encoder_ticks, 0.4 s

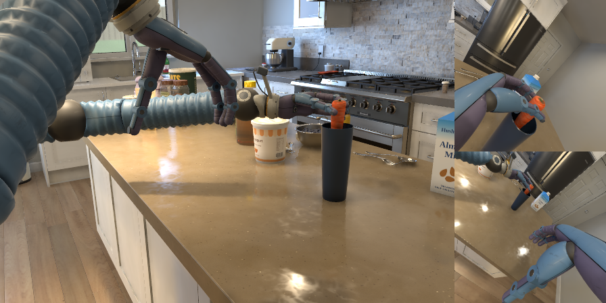R joints 95 65 -53 113 -103 98 -138, 650 -403 280, 0 0 -100, 100 0 0, 116, tips 15 -27 139, 23 111 142, 6 111 142, -11 111 137. L joints 94 -2 -77 33 121 -11 42, 1107 -243 225, 19 -98 -10, -98 -19 -5, 30, tips 14 -21 145, 23 -66 143, 6 -65 142, -11 -63 138. Torso joints 284. Camera 436 -966 403, 44 85 -28, 88 -47 -3
3132,2788,1443,3334,876,3160,479,116,15,-27,139,23,111,142,6,111,142,-11,111,137,3115,2024,1166,2426,3430,1926,2522,30,14,-21,145,23,-66,143,6,-65,142,-11,-63,138,284

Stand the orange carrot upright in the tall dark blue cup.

3132,2788,1443,3334,876,3160,479,116,15,-27,139,23,111,142,6,111,142,-11,111,137,3110,2024,1171,2426,3427,1926,2519,15,16,-47,144,21,-49,137,6,-58,139,-10,-60,137,284
